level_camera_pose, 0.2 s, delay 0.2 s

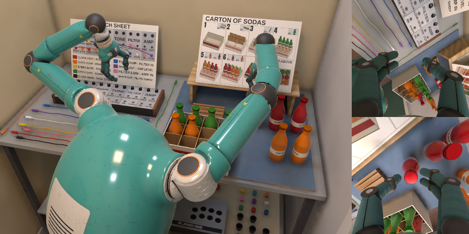R 331 771 1104, 7 100 7, 72 0 -69, 37, tips 0 -27 146, 12 27 147, -12 27 147. L -241 678 1129, 21 96 19, 69 -28 67, 49, tips 0 34 145, 12 -32 147, -12 -33 146. Base. Camera 955, -1 63 78, 100 2 0
R583693526507600507572500431037t500500500i500500500m500500500 L440669532521596519569472567049t500500500i500500500m500500500 B500500500

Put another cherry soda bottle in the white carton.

R583697526507600507572499431001t500515497i500486498m500486497 L440669532521596519569472567050
